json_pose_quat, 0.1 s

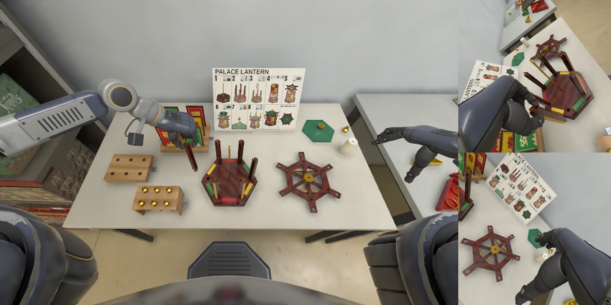R 346 -432 336, 0 1 -100, 97 26 1, 96, tips 15 -12 123, 21 106 124, 4 106 125, -13 107 122, -28 104 102. L 432 131 274, 0 1 -100, -21 98 1, 7, tips 15 -30 124, 16 -60 125, 6 -45 63, -10 -43 55, -22 -42 51. Base. Head 0 57. Camera 103 -1 748, 54 0 -84, 0 -100 0
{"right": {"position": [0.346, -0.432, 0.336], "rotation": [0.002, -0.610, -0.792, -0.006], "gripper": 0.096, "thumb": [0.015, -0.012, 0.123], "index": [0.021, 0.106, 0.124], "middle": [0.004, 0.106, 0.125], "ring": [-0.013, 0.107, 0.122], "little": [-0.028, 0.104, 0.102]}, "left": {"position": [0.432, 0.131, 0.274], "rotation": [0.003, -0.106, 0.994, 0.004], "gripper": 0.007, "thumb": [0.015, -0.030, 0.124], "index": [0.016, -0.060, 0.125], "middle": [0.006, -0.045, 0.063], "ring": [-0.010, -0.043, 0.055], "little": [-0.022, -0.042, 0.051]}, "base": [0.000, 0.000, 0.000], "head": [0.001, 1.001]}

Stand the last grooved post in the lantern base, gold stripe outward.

{"right": {"position": [0.346, -0.431, 0.336]}, "left": {"position": [0.425, 0.102, 0.258], "rotation": [0.002, -0.036, 0.999, -0.001], "gripper": 0.000, "thumb": [0.017, -0.047, 0.119], "index": [0.018, -0.044, 0.119], "ring": [-0.011, -0.044, 0.055]}, "head": [0.003, 0.998]}
